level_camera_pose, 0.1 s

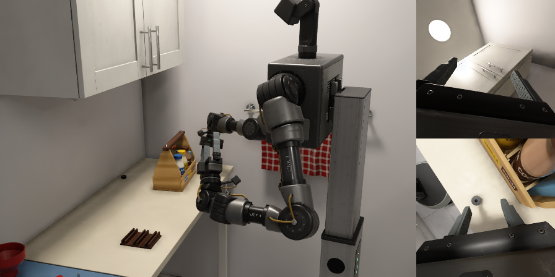R -9 746 2166, -19 94 -27, -82 0 58, 60. L 5 445 1487, 2 -77 64, -27 61 74, 110. Base. Camera 824, 0 28 96, 100 1 0
R498686791481594473418500558060 L501611622502423564473561574110 B500500500

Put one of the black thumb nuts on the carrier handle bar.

R497687792481594473418500558060 L501611623502423564473562574110 B499500504
